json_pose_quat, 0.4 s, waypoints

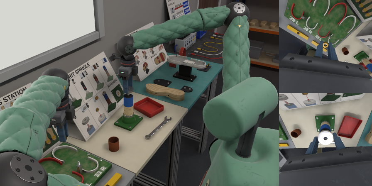R 566 -390 1047, 0 -1 -100, 0 -100 1, 48. L 631 47 1076, 0 0 -100, 24 -97 0, 16. Camera 144 668 1681, 28 -82 -50, -94 -33 1
{"right": {"position": [0.566, -0.390, 1.047], "rotation": [0.003, 1.000, 0.000, -0.001], "gripper": 0.048}, "left": {"position": [0.631, 0.047, 1.076], "rotation": [0.001, -0.992, -0.123, -0.001], "gripper": 0.016}}

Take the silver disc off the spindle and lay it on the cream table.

{"right": {"position": [0.516, -0.251, 1.047], "gripper": 0.038}, "left": {"gripper": 0.009}}
